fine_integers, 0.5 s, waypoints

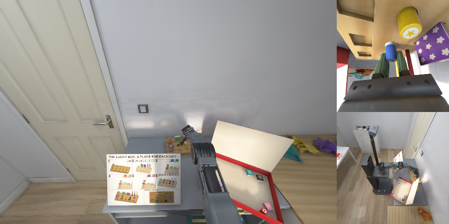R 741 -48 69, 32 -39 -86, 77 64 0, 23. Base. Camera 30 167 808, 85 1 -53, 1 -100 0
74051,-4849,6945,11274,23920,-3047,2274,0,0,0

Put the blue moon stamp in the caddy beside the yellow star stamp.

74032,-4855,5633,11318,23966,-2954,3774,13,-2,0
